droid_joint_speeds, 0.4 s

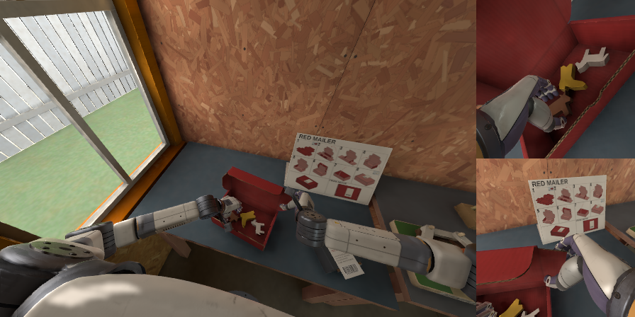R joints 58 40 -98 121 4 -80 145, 492 -79 171, 35 46 -82, 80 -60 0, 52, tips 15 13 124, 21 80 125, 4 80 125, -12 81 122, -27 83 109. L joints 14 41 -52 105 21 -45 24, 440 144 17, 1 1 -100, -85 53 0, 49, tips 14 -14 124, 21 -78 125, 4 -78 125, -13 -80 122, -27 -81 110. Torso joints 837. Camera 126 23 750, 67 20 -72, 28 -96 0

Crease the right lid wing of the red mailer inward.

[0.00, -0.02, 0.01, -0.01, 0.01, -0.02, 0.00, 0.46, 0.000, 0.000, 0.000, 0.000, 0.000, 0.000, 0.000, 0.000, 0.000, 0.000, 0.000, 0.000, 0.000, 0.000, 0.000, 0.01, 0.01, 0.00, 0.00, 0.04, 0.01, -0.01, 0.50, 0.001, -0.003, 0.000, 0.000, 0.000, 0.000, 0.000, 0.000, 0.000, 0.000, 0.000, 0.000, 0.000, 0.000, 0.000, -0.001]
